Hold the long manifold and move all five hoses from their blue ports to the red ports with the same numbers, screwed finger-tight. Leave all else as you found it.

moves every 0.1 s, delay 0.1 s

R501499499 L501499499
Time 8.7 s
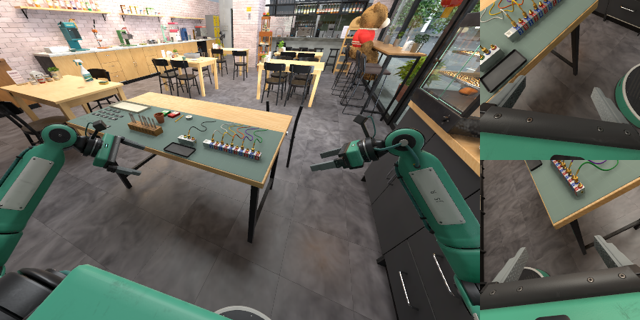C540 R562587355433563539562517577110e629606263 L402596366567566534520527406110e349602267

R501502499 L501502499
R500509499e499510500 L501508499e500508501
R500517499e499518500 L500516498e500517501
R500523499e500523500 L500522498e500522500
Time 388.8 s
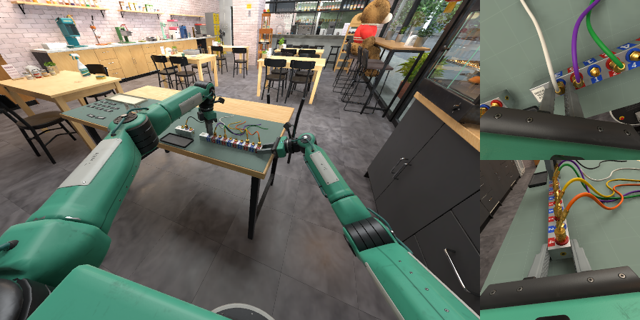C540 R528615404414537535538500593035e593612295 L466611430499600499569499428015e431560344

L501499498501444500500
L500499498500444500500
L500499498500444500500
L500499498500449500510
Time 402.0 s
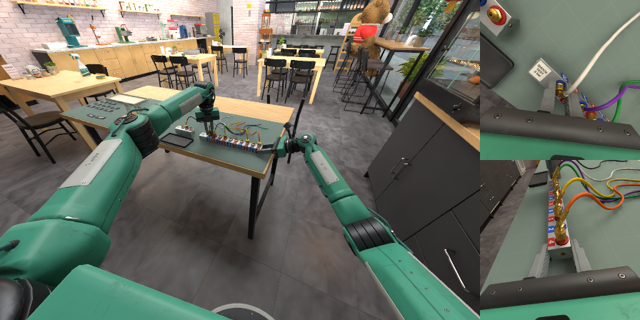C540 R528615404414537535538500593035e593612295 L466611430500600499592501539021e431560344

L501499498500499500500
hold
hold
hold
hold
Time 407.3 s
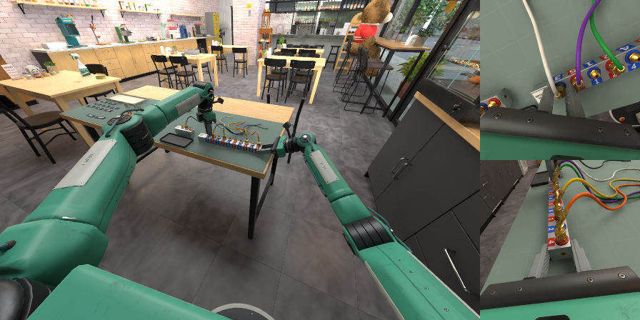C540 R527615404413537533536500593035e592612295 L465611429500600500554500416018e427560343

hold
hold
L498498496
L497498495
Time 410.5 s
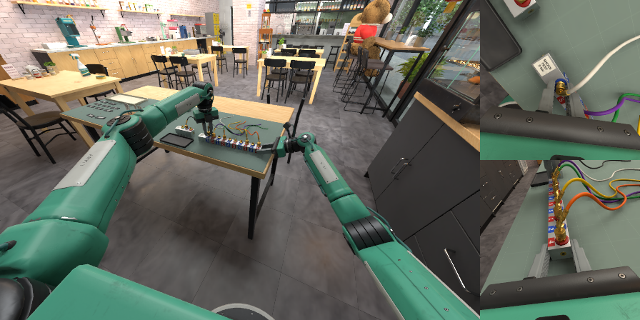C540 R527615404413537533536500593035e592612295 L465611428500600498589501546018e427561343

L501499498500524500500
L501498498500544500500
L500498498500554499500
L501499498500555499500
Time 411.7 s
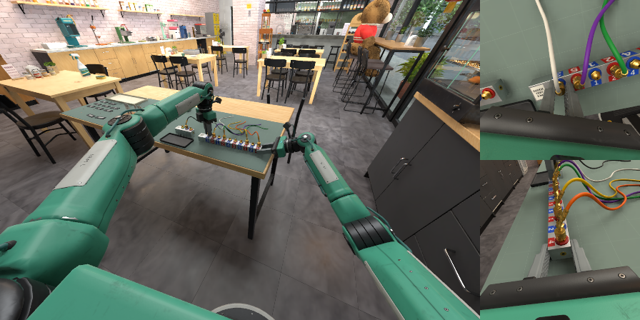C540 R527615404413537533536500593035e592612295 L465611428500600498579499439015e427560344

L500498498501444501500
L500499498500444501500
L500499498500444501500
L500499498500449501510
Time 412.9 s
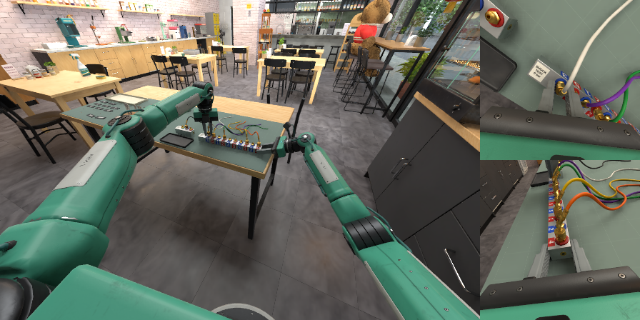C540 R527615404413537533536500593035e592612295 L465611428499600498600501492018e428560344

L501498498500555499500
L501498498500556499500
L501499498500556500500
L501499498500548500492
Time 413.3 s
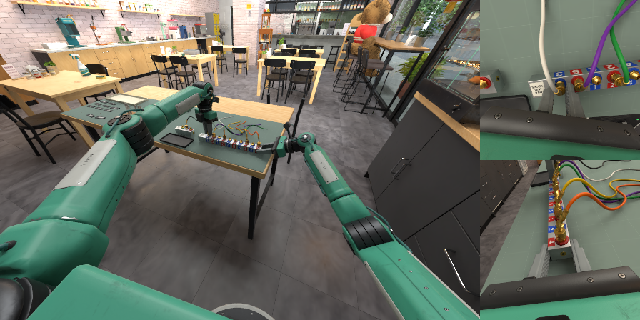C540 R527615404413537533536500593035e592612295 L465611428499600498561499421018e427560344

L501498498500510500500
L500498499501468500500
L501498499501448500500
L500498499500444500500
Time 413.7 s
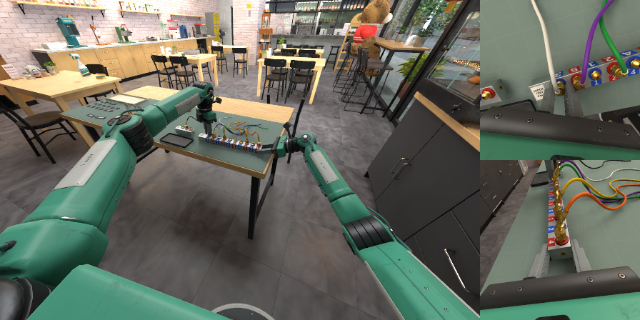C540 R527615404413537533536500593035e592612295 L465611428500600498579499439015e427560343

L500498499500444501493
L500498499501444501500
L500498498501444501500
L500499498500448501510
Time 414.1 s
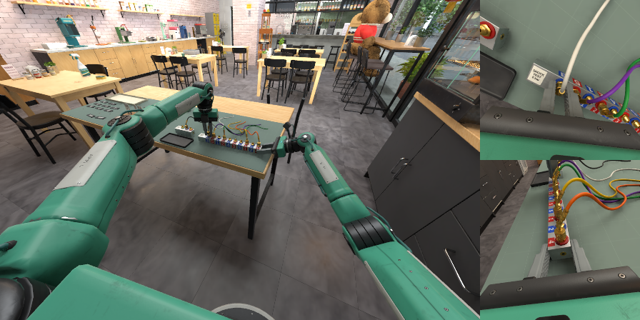C540 R527615404413537533536500593035e592612295 L465611428500600498598500518015e427561343

L500499498500468501503
hold
hold
L501498499500504500500
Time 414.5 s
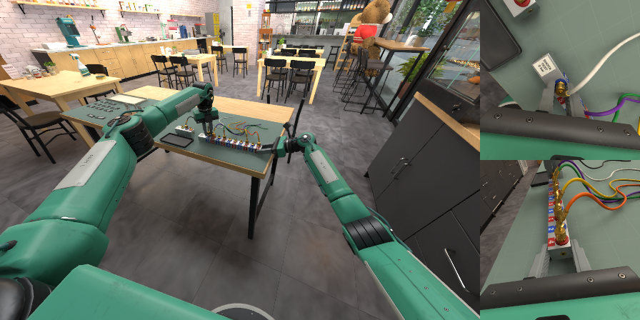C540 R527615404413537533536500593035e592612295 L465611428500600498589501545018e427561343

L500498499500523500500
L500498498500544500500
L501499498500554499500
L501499498500555499500
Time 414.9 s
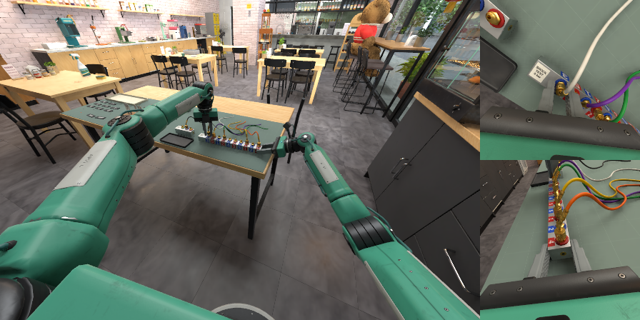C540 R527615404413537533536500593035e592612295 L465611428500600498600500493018e427560343

L501499498500556500500
L501498498500555500500
L501498499500556499500
L500498499500548499492
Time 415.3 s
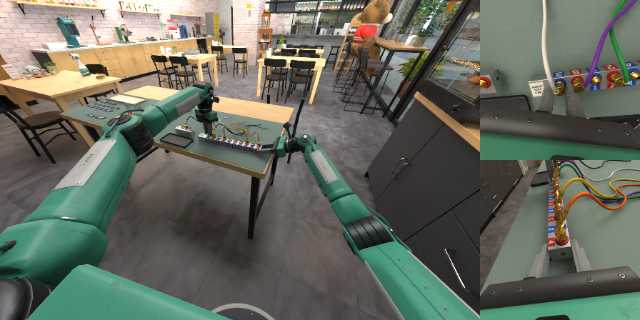C540 R527615404413537533536500593035e592612295 L465611428500600498561499421018e427560344

L500499498500509500500
L500499498500468501493
L500499498500448501500
L500499498500444501500
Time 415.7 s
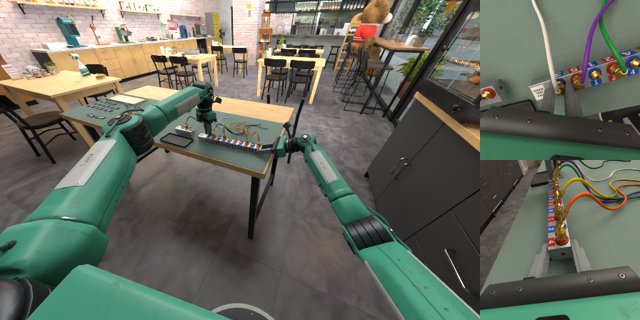C540 R527615404413537533536500593035e592612295 L465611428500600498579499439015e427560344

L500499498500444501500
L500499498501444501500
L500499498501444501500
L500499498500449501510
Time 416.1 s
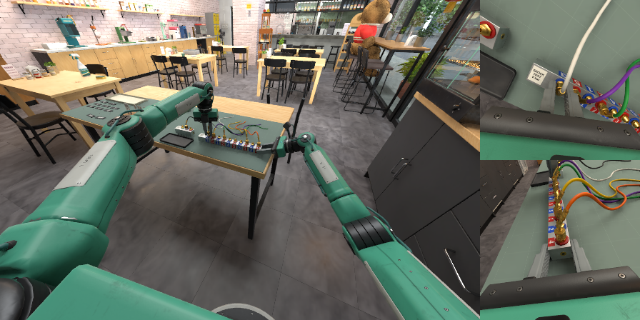C540 R527615404413537533536500593035e592612295 L465611428500600498598500518015e427561343

L500499498500468501503
hold
hold
L501498499500500500500
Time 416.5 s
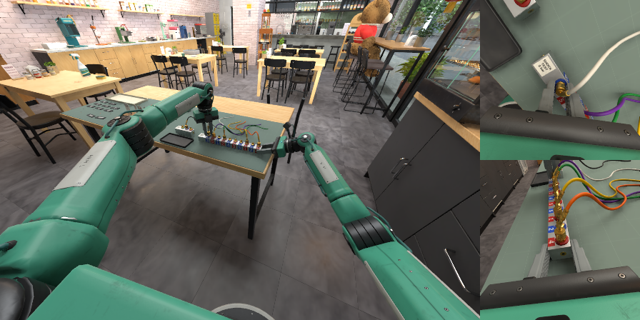C540 R527615404413537533536500593035e592612295 L465611428499600498589501545018e427561343

hold
hold
hold
hold
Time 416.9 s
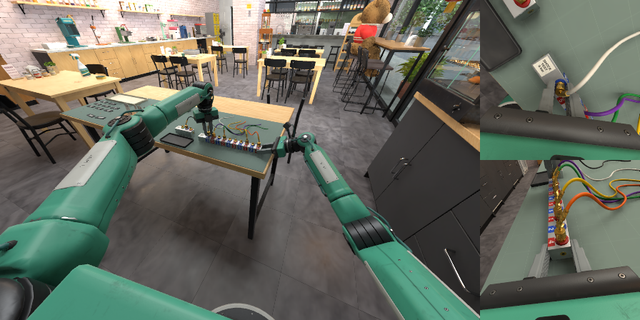C540 R527615404413537533536500593035e592612295 L465611428500600498589501545018e427561344

L501500498
L501500498500504500500
L501500498500524500500
L501499498500544500500
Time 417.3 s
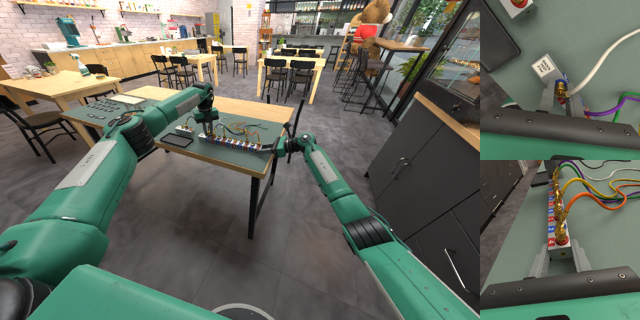C540 R527615404413537533536500593035e592612295 L465611428500600498595501531018e427561344

L501498498500553499500
L501498498500556499500
L500499498500556500500
L500499498500555500500
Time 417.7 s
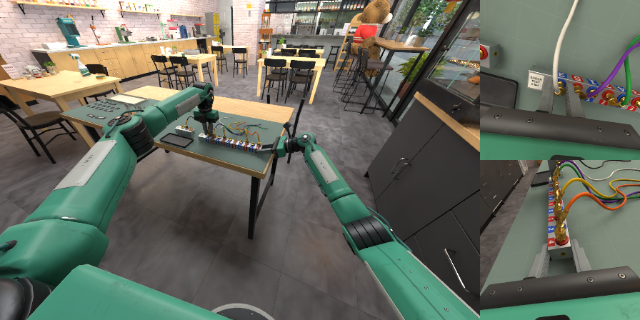C540 R527615404413537533536500593035e592612295 L465611428499600498588499452018e427561344

L501498499500556499500
L501498499500548499492
L501499498500509500500
L501499498500467500500
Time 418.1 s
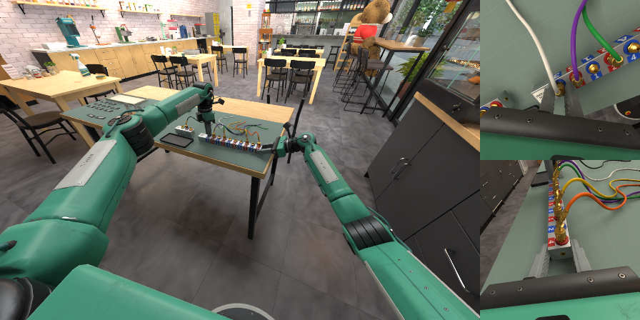C540 R527615404413537533536500593035e592612295 L465611428500600498550498413015e427560344

L501499498500448501500
L501499498500444501493
L501499498500444501500
L501499498501444501500
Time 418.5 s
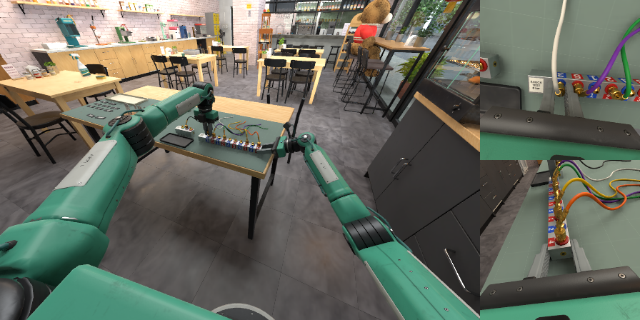C540 R527615404413537533536500593035e592612295 L465611428500600498597500476015e427561344

L500499498501445501500
L500499498500448501510
L500499498500468500503
hold
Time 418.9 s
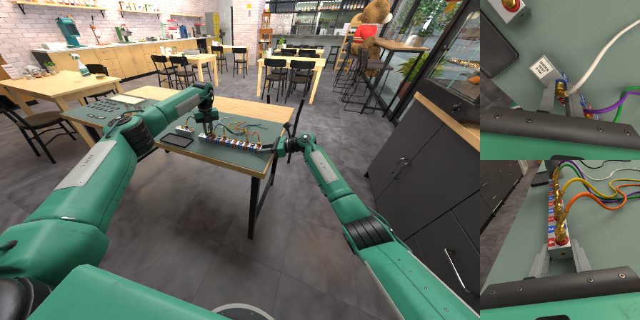C540 R527615404413537533536500593035e592612295 L465611428500600498590501544018e427561343

hold
L501498498500504501500
L501498498500523500500
L501498498500544500500
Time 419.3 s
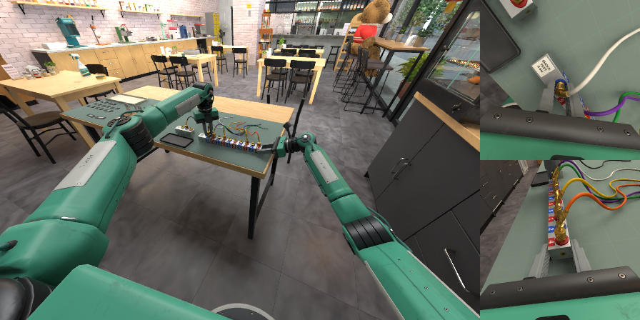C540 R527615404413537533536500593035e592612295 L465611428500600498595501531018e427561343

L500499499500554500500
L501499499500547500492
L501499498500508500500
L501498498500468500493
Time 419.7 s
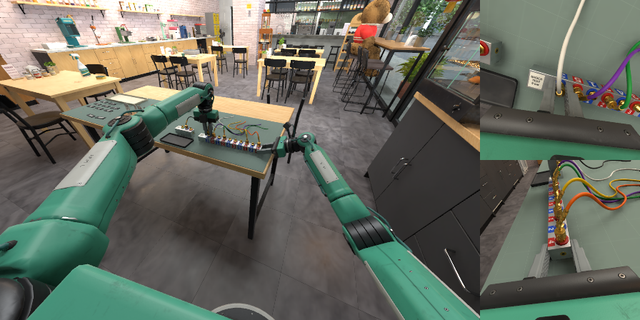C540 R527615404413537533536500593035e592612295 L465611428499600498598500480015e427561344

L501498498500449500500
L501498498500448500503
L501498498500468500500
L500498498500488500500
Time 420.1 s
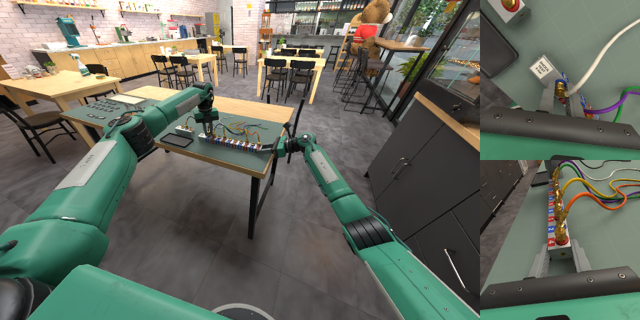C540 R527615404413537533536500593035e592612295 L465611428500600498590501543018e427561343

L500499498
L500499498500504501500
L501499498500524500500
L501498499500544500500
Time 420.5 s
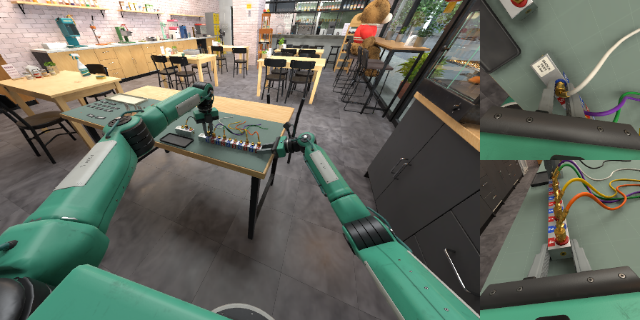C540 R527615404413537533536500593035e592612295 L465611428500600498595501531018e427561344

L500499499500553500500
L501499498500555499500
L501499498500555499500
L500498498500555499500
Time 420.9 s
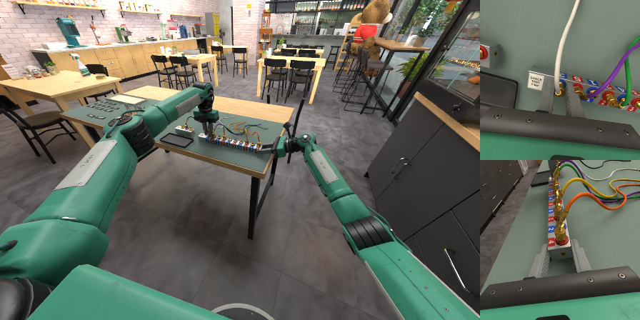C540 R527615404413537533536500593035e592612295 L465611428500600498588499453018e427561344

L500498498500556499500
L500498498500552500500
L501499499500532500500
L501499499500512500500
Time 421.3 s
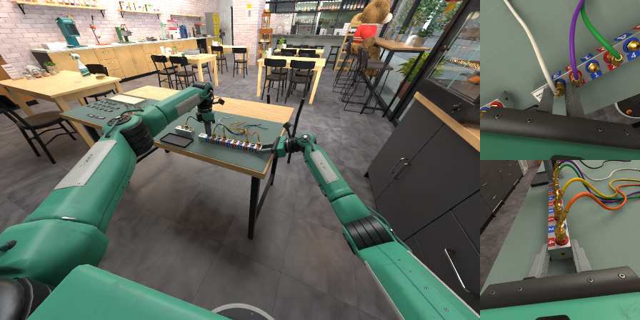C540 R527615404413537533536500593035e592612295 L465611428499600498537498407018e427560344

hold
L501499498501500500492
hold
R501498499500500500500 L501498498500500500493
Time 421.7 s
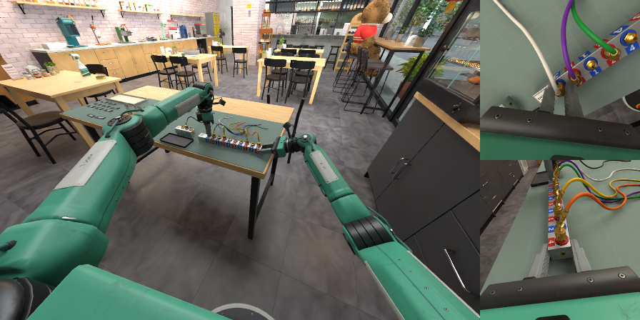C540 R527615404413537533536500593035e592612295 L465611428500600498535499406015e427560343

hold
L501498498500498500500
L501498498500488500500
L501498498500478500500
